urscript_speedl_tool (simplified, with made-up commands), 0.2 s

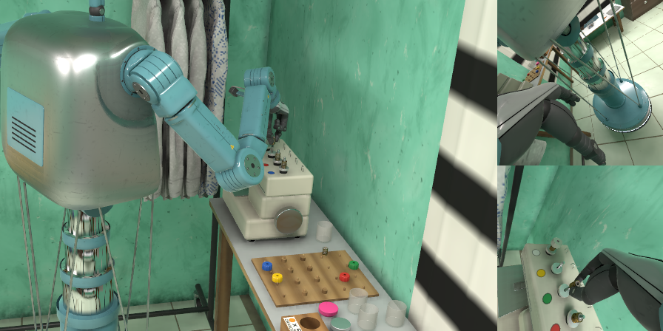R 119 735 1908, 0 100 0, 64 0 77, 2, tips 15 36 124, 16 59 125, 6 45 64. L -458 923 1982, -7 100 6, -62 -9 78, 96, tips 15 12 123, 21 -106 124, 4 -106 125. Base. Camera 1752, 3 40 92, 100 -6 0

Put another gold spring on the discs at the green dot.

right: speedl(in_tool([0.000, 0.000, 0.056, 0.00, 0.00, 0.00]), a=5)
right: rq_move(254)
right: set_thumb([0.000, 0.000, 0.000])
right: set_index([0.000, 0.000, 0.000])
right: set_middle([0.000, 0.000, 0.000])
left: speedl(in_tool([0.000, 0.000, 0.000, 0.00, 0.00, 0.00]), a=5)
left: rq_move(0)
left: set_thumb([0.000, 0.000, 0.000])
left: set_index([0.000, 0.000, 0.000])
left: set_middle([0.000, 0.000, 0.000])
set_base([0.000, 0.000, 0.00])
